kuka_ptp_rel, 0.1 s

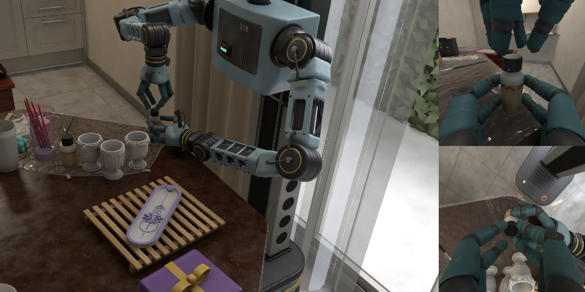R joints 58 49 -67 138 -105 104 137, 310 -133 118, 0 0 -100, -59 81 0, 12, tips 18 -14 131, 19 14 131, -19 14 131, -19 -14 131. L joints 25 34 -83 108 -140 -6 -100, 310 -130 43, 24 -96 -10, -97 -24 0, 26, tips 19 21 130, 19 -21 130, -19 -21 130, -19 21 130. Torso joints 661. Camera 942 1022 786, -52 -67 -52, -82 57 8

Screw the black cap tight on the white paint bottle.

R: PTP_REL {A1 0.71, A2 0.20, A3 -0.73, A4 -0.01, A5 0.28, A6 -0.50, A7 -11.65}
R: GRIP(13.0)
L: GRIP(11.0)
